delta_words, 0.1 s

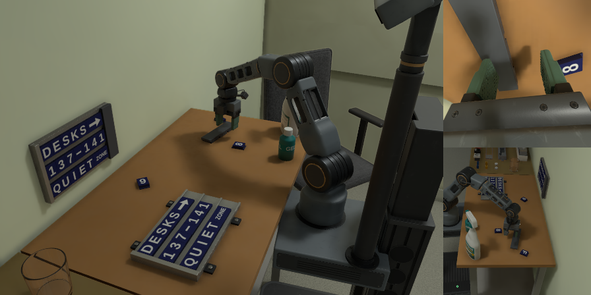R 20 635 1316, 0 100 -1, 83 0 -56, 61. Base. Camera 690, 0 49 87, 100 0 0

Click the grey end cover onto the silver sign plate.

R right 2 down 2 away 48 tipaway 1 cw 1 B500500500
